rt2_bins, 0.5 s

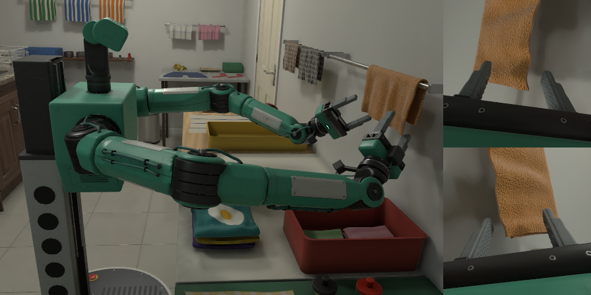R 836 -379 361, 61 56 57, -67 -2 74, 70. L 841 -168 356, 61 -56 56, 68 -1 -74, 70. Base. Camera 315 -1192 610, 11 93 -34, 99 -10 3

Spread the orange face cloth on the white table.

0 128 128 128 128 128 128 93 128 129 128 128 128 128 92 128 128 128
